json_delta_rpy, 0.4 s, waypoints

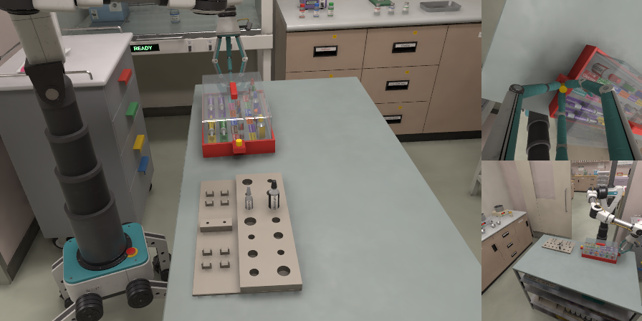R 533 37 68, -7 -25 -97, -26 -93 26, 11, tips 0 -9 200, 11 7 199, -11 7 199. Base. Camera 151 -1183 629, 26 78 -57, 94 -34 -4

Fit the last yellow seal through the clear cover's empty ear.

{"arm": {"position": {"x": -1.4, "y": -3.8, "z": -4.0}, "rotation": {"roll": -0.2, "pitch": 0.0, "yaw": 0.1}, "grip": 0.00, "thumb": {"thumb_x": 0.0, "thumb_y": 6.2, "thumb_z": -1.9}, "index": {"index_x": -12.0, "index_y": -5.2, "index_z": -4.0}, "middle": {"middle_x": 11.9, "middle_y": -5.1, "middle_z": -4.0}}, "base": {"forward": 0.1, "left": -0.7, "turn_left": 0.0}}
